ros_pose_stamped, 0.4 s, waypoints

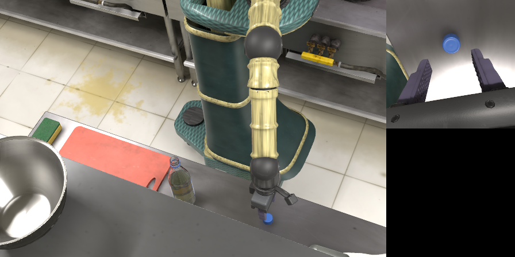R 279 -578 79, 0 -1 -100, 0 -100 1, 55. Camera 647 -1364 1727, -34 47 -81, 89 43 -13
pose: {position: {x: 0.2793, y: -0.5778, z: 0.0793}, orientation: {x: 1.000, y: -0.002, z: 0.001, w: 0.005}}
gripper: {position: 0.0546}

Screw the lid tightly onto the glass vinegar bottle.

pose: {position: {x: 0.2803, y: -0.5792, z: 0.0173}, orientation: {x: 1.000, y: -0.003, z: 0.001, w: 0.005}}
